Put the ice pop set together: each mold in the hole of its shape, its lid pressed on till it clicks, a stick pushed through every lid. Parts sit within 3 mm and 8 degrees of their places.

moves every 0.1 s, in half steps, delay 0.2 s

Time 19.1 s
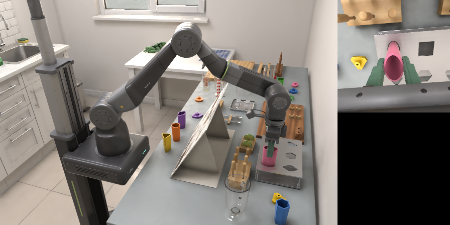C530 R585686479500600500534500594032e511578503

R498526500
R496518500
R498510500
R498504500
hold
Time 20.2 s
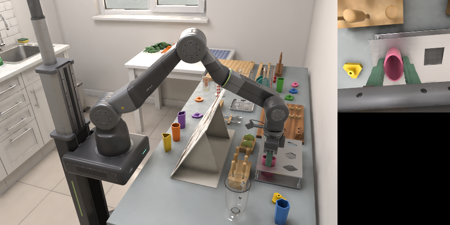C530 R585695479500600501534499594032e514581502

hold
R498486500
R498466500
R492442506
R482424518500498500500
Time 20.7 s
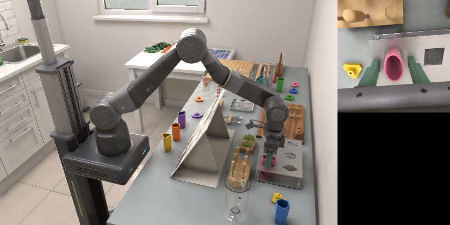C530 R585693479500600500534500594051e512580503

R470418534500494500500
R456422550500492500500
R448426560500492500500
R446426564500490500500
R446428564500490502500
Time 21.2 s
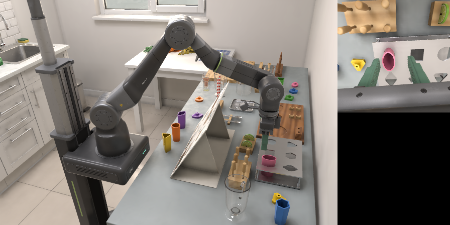C530 R578673487500600500530500595051e498565509

R444428564500490502500
R444428564500490500500
R444428564502490500500
R446428564502490500500
R446430564500490502500
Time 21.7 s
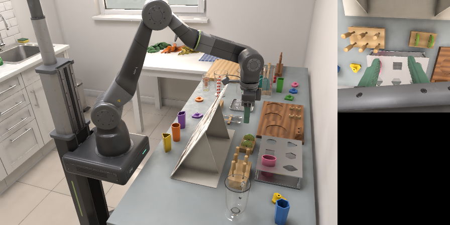C530 R563654505500600500521500598051e479551516

R440442568500490502500
R434462576500488500500
R432480580502488500500
R430494582502488502500
R432514580500488502500
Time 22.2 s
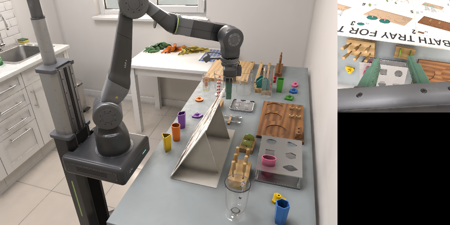C530 R547639524500600500510500599051e460544520

R436538576500488500500
R440556570502488500500
R444564566502490500500
R446568564502490500500
R446570564502490500500
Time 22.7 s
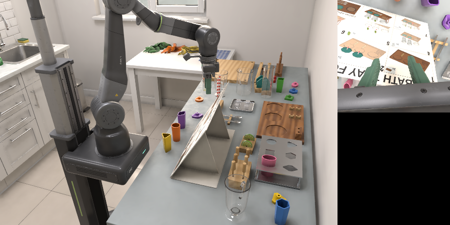C530 R529648545500600500499500600051e452542525

R446570562500490500500
R446568562500490500500
R446568564502490500500
R446568562502492500500
R452562556502492502500
